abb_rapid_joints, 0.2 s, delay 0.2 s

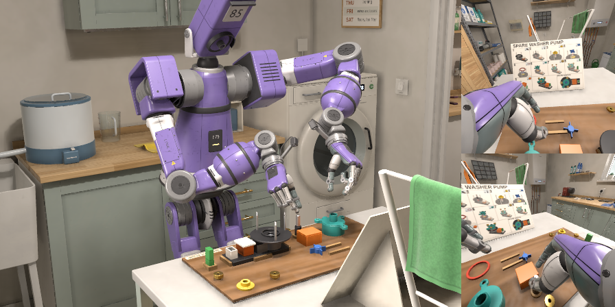R joints 34 3 -63 112 -22 -107 113, 399 66 107, 40 35 -85, 66 -75 0, 12, tips 15 27 124, 15 66 125, 6 44 75, -10 40 66. L joints -58 130 40 118 30 -35 130, 481 150 167, 12 -46 -88, -97 -25 0, 19, tips 15 -23 124, 15 -70 125, 6 -44 74, -10 -40 66. Torso joints 535. Base. Camera 1665 -889 665, -84 49 -24, 51 86 -3
T_ROB_R: MoveAbsJ [34.3,3.5,-63.2,111.6,-22.2,-106.8,113.5], vmax, fine, tool0;
T_ROB_R: g_MoveTo 12.5;
T_ROB_R: Set_thumb [15.1,27.3,124.2];
T_ROB_R: Set_index [15.2,66.1,125.1];
T_ROB_R: Set_middle [6.2,43.5,74.6];
T_ROB_R: Set_ring [-10.2,40.5,66.1];
T_ROB_L: MoveAbsJ [-57.5,130.2,39.7,118.0,30.1,-34.8,130.2], vmax, fine, tool0;
T_ROB_L: g_MoveTo 19.3;
T_ROB_L: Set_thumb [14.6,-22.7,124.3];
T_ROB_L: Set_index [15.0,-70.4,125.3];
T_ROB_L: Set_middle [6.1,-43.7,74.0];
T_ROB_L: Set_ring [-9.8,-40.3,65.7];
Set_torso [535.0];
Set_base [0.0,0.0,0.0];

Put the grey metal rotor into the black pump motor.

T_ROB_R: MoveAbsJ [32.6,4.1,-63.9,108.0,-23.3,-102.6,115.5], vmax, fine, tool0;
T_ROB_R: g_MoveTo 12.2;
T_ROB_R: Set_thumb [15.3,27.2,124.3];
T_ROB_R: Set_index [14.8,65.8,125.2];
T_ROB_R: Set_middle [6.1,43.5,74.7];
T_ROB_R: Set_ring [-10.2,40.7,66.1];
T_ROB_L: g_MoveTo 19.2;
T_ROB_L: Set_thumb [14.9,-22.7,124.9];
T_ROB_L: Set_index [15.2,-70.5,125.8];
T_ROB_L: Set_middle [6.0,-43.7,74.1];
T_ROB_L: Set_ring [-9.8,-40.3,65.8];
